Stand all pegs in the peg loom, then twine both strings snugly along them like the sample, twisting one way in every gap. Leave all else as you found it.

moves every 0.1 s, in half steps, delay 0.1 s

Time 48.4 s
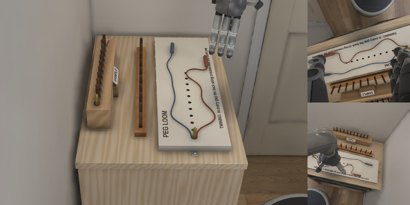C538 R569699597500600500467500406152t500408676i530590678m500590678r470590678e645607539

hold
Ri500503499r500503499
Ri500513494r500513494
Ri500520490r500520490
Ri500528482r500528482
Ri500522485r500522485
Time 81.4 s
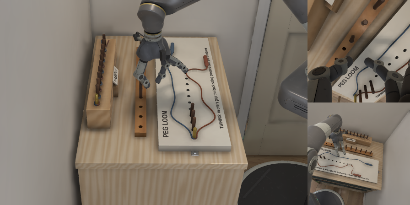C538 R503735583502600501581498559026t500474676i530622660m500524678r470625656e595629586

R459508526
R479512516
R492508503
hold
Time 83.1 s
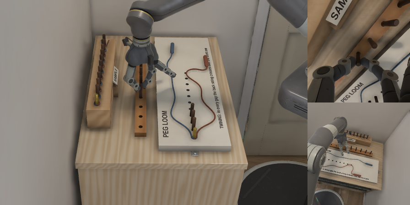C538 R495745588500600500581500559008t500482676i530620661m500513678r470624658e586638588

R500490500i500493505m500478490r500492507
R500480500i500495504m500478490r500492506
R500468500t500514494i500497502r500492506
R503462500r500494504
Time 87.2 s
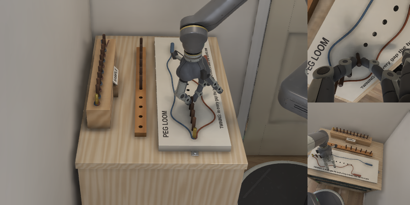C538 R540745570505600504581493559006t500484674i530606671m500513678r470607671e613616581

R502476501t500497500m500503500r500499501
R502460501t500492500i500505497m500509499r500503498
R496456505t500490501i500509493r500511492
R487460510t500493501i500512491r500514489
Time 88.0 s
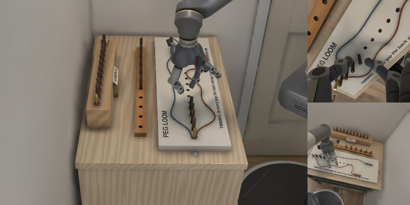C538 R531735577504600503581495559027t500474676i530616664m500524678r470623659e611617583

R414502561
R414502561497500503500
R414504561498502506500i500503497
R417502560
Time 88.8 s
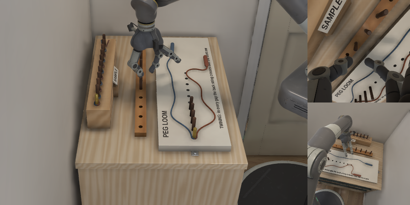C538 R498735600502600500581498558027t500474676i530622659m500524678r470624657e590634592

R493508505
hold
hold
R500500500
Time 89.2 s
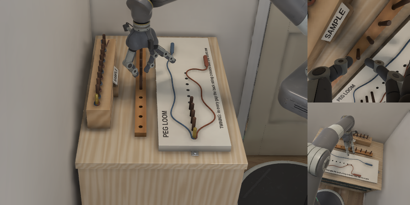C538 R495737602500600500581500558027t500474676i530622659m500524678r470624657e588636593

R500502500t500504500i500503497m500497500
R500514500m500496500
R500528500t500505500
R500534500t500505500i500503497m500496500
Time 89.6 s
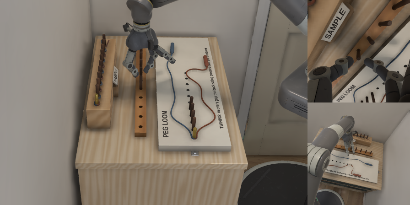C538 R494738602500600500581500558023t500476676i530622660m500522678r470624657e587637593

R500530500t500504500m500496500
R502516501t500504500m500496500
Rt500504500m500496500
Rt500504500m500496500
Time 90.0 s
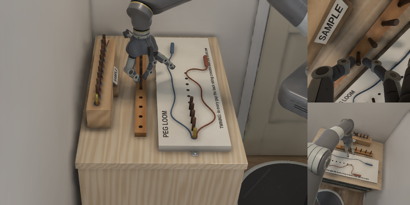C538 R494745602500600500581500558014t500481676i530621660m500518678r470624657e586639593

R500500500t500504500m500496500
Rt500502499m500497499
R500498500t500507497i500501499m500489495r500495504
R500490500t500512495i500497502m500480491r500493506
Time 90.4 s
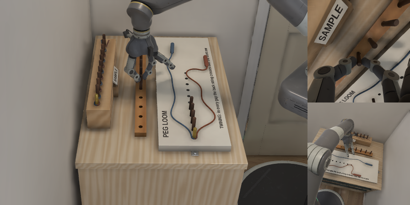C538 R494744602500600500581500558009t500484676i530621660m500516678r470624657e586639593

R500480500t500514494i500493505m500478490r500493506
R500470500t500514494i500493505r500492506e508492506
R503462500i500496503r500492506
R511462496i500499501r500492506
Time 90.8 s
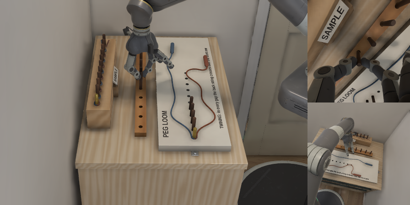C538 R494740602500600500581500558006t500485675i530609670m500514677r470615665e588637594

R522468490r500492505
R549482476500500497500i500501499r500492505
R575494464501500496500r500492505
R594498454503500497500r500492504
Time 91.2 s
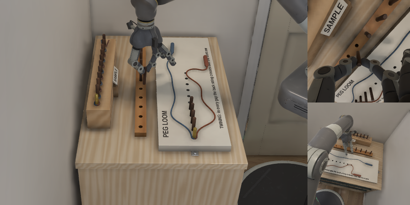C538 R500734599500600500581500558006t500485675i530608670m500514677r470607670e593631592

R602500448503500497500i500497502
R608500448503500497500i500495503
R605500448501500496500r500496502
R593500456501500496500
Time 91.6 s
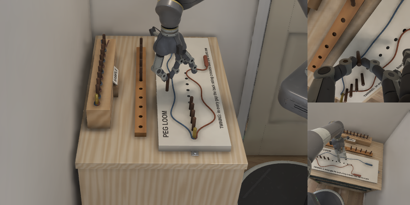C538 R522734589501600502581498558006t500485675i530606671m500514677r470599675e608619587

R575502464501500496500
R549512476501500496500i500498501r500498501
R524520487
R507516495
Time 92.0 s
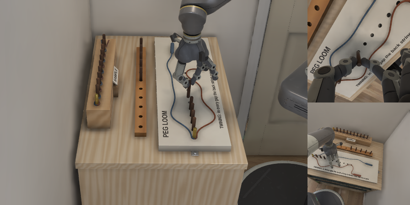C538 R539736580503600503581495558006t500485675i530602673m500514677r470596676e619613584

hold
Ri500498501
hold
hold
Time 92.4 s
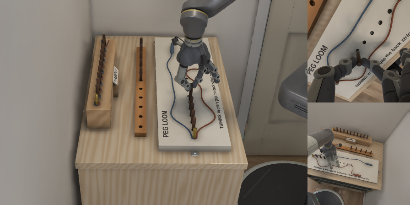C538 R540737580504600503581495558006t500485675i530601674m500514677r470595676e619613584

R500506500
R500510500
R500512500
R500510500
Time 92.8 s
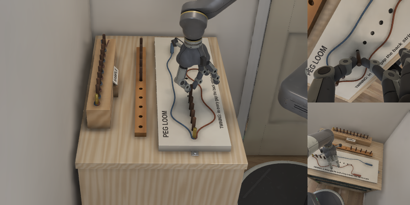C538 R539739580504600503581495558006t500485675i530600674m500514677r470595676e617614584

R500510500
R500512500
hold
hold
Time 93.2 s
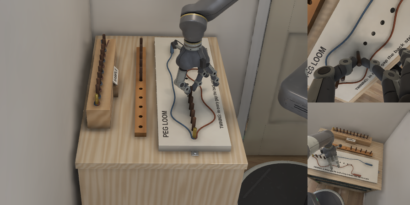C538 R539741580504600503581495558006t500485675i530600674m500514677r470595676e617614584

hold
R500514500t500520490m500469484r500501499
R500524500t500523488i500499500m500465480
R501530498t500523488m500464480r500500499
R503530500i500499500r500499500
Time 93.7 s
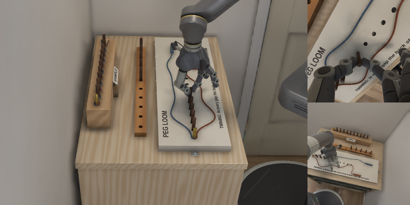C538 R539743580504600503581495558005t500486674i530600675m500514677r470595676e615614584

Ri500497501
R500512500
Ri500496501
hold
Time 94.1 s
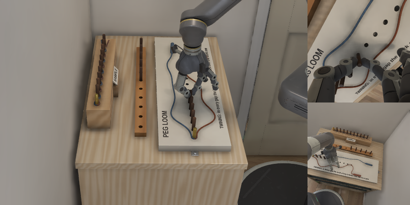C538 R539745580504600503581495558005t500486674i530596675m500514677r470595676e614615583

Rt500517492i500499500m500472486
R503504500t500506498i500502500m500490497
R503500500t500499500m500501500
R502498501t500498500m500502500
R500494500t500497500m500503500
R500476500t500496500m500503500
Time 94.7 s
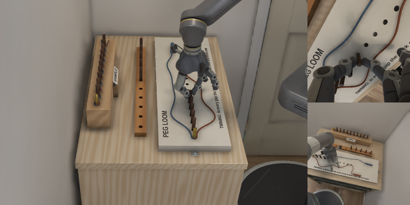C538 R539745580504600503581495558009t500484675i530597676m500516677r470595676e614615583

R500460500t500492500i500514492m500507500r500514493
R496454505i500520487r500520489
R487460512t500494501i500520487m500505501r500517490
R465476528499500502500i500516489r500515490
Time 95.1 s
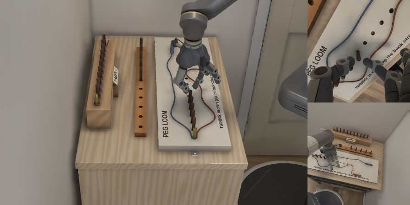C538 R539738580504600503581495558021t500478675i530607670m500522677r470605671e618613583

R447492544t500498501i500510493r500511492
R429500558499500502500i500506495r500509493
R419502565t500499500r500506495
R416502568497500503500i500502498e439540535
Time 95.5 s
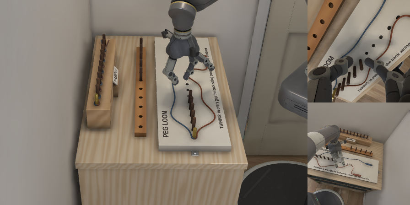C538 R528735589503600502581496558026t500475676i530623659m500524678r470621660e612616586

R416504568i500504496e442544537
R416502568499500504500
R417502566499500504500
R424502561i500505496
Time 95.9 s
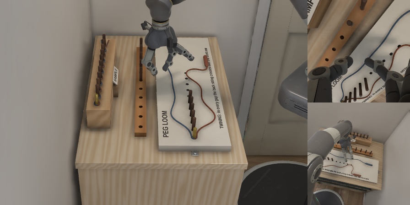C538 R510735604502600501581498558027t500474676i530622660m500524678r470624657e598627593

R436504553
R456508533500500503500i500503497
R477512517
R491508508500500503500
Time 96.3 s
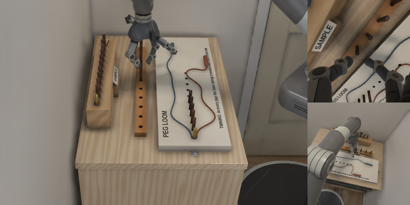C538 R495737615501600500581499558027t500474676i530625656m500524678r470624657e587639599

hold
hold
hold
R501514498t500505500m500495500
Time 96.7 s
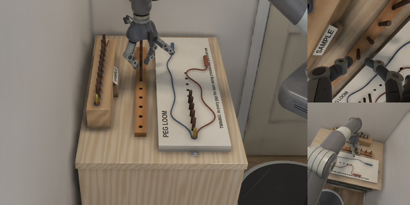C538 R494737616500600500581500558027t500474676i530625656m500524678r470624657e587639599

R500528500
R500534500m500494500
R499530502t500505500m500494500
R502518501t500505500m500494500
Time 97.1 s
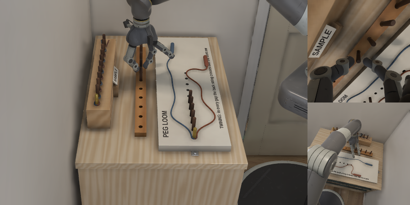C538 R494743616500600500581500559017t500478676i530625656m500519678r470624657e585641599

Rm500494500
Rt500505500m500494500
Rt500501500m500498499
Rt500506497i500496503m500490495r500497502
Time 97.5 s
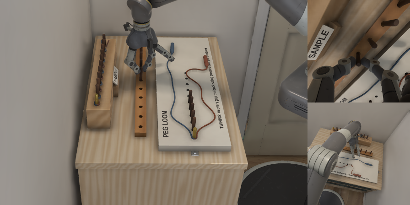C538 R494745616500600500581500558009t500482676i530625656m500514679r470624657e585641599

R500498500t500511495i500493506m500482491r500493506
R500490500t500515494i500493506m500477489r500493506
R500480500t500514494i500492506r500492506
R500468500i500492506r500492506
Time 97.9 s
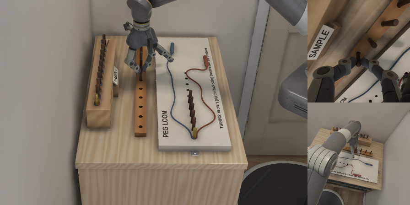C538 R494744616500600500581500558006t500483675i530620661m500513678r470619662e585640599

R501462498i500492506r500492506
R507462495i500492505r500492505
R516468490i500492505r500492505
R535482480i500492505r500492505
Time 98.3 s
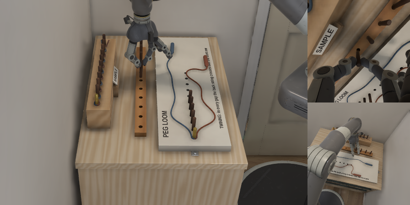C538 R495736615500600500581500558006t500484675i530610668m500513678r470610668e588638598

R556494469501500498500i500492505r500492505
R575498456503500497500i500492504r500492504
R585500449i500494503r500496502
R591500449501500496500i500495502r500497501e562448482
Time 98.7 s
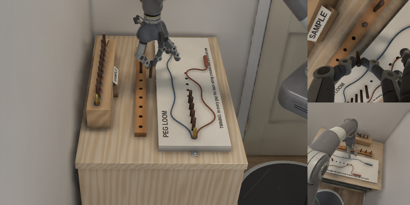C538 R509734607501600501581499558006t500484675i530599674m500513678r470599675e600625593

R592500447501500496500i500496502r500497501
R590500448501500496500
R587500448501500496500
R573500457501500496500
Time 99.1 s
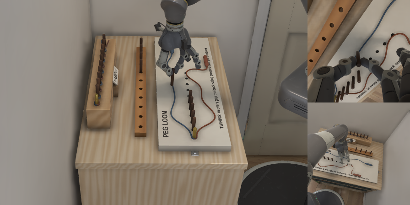C538 R526734597502600502581497558006t500484675i530595676m500513678r470596676e611617590

R556502469
R533512480
R516520490
R505514497500500497500
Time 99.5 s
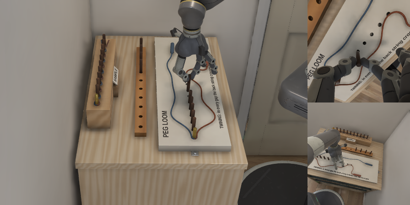C538 R539736590503600503581495558006t500484675i530595676m500513678r470595676e619613587

R501504498
hold
hold
R499506502
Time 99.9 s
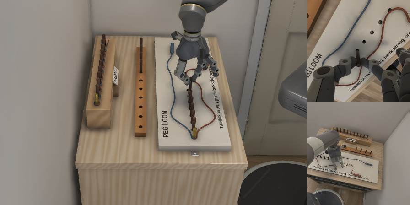C538 R540737589504600503581495558006t500484675i530595676m500513678r470595676e619613587

R499512502499500502500
R499514502
R502510501
R500510500
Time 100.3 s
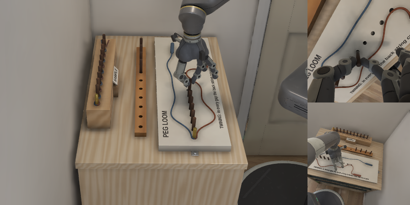C538 R540740590504600502581495558006t500484675i530595676m500513678r470595676e617614587

R500512500
hold
hold
hold
R500514500t500520491i500501499m500468483
